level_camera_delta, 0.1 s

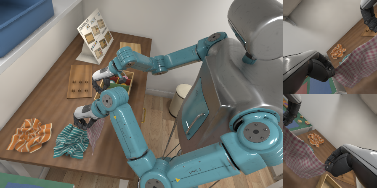R -105 601 608, 1 100 0, -100 1 10, 0, tips 15 42 122, 22 54 125, 4 53 124. L -127 601 405, 1 100 0, 100 -1 -10, 0, tips 16 -44 122, 21 -57 125, 4 -52 124. Base. Camera 853, 10 70 71, 99 -14 0

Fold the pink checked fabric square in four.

R495505502500501500500t503519491i498485493m501495498 L494504500t502481491i499517493m501504498
